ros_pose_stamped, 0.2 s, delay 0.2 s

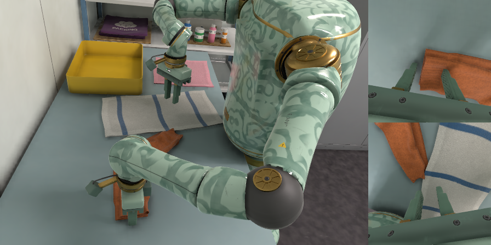R 341 -44 937, 0 2 -100, 66 -75 -1, 28. L 448 315 815, 1 -7 -100, 13 -99 7, 51. Base. Camera 413 751 1431, -13 -79 -60, -99 8 11
right_pose: {position: {x: 0.3406, y: -0.0439, z: 0.9365}, orientation: {x: -0.936, y: -0.353, z: -0.002, w: 0.007}}
right_gripper: {position: 0.0283}
left_pose: {position: {x: 0.4478, y: 0.3152, z: 0.8147}, orientation: {x: 0.997, y: 0.066, z: 0.002, w: 0.034}}
left_gripper: {position: 0.0512}
base: {forward: 0.0000, left: 0.0000, turn_left: 0.000}

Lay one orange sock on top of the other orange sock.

right_pose: {position: {x: 0.3408, y: -0.0438, z: 0.9364}, orientation: {x: -0.936, y: -0.353, z: -0.002, w: 0.007}}
left_pose: {position: {x: 0.4475, y: 0.3132, z: 0.8108}, orientation: {x: 0.997, y: 0.066, z: 0.003, w: 0.037}}
left_gripper: {position: 0.0412}
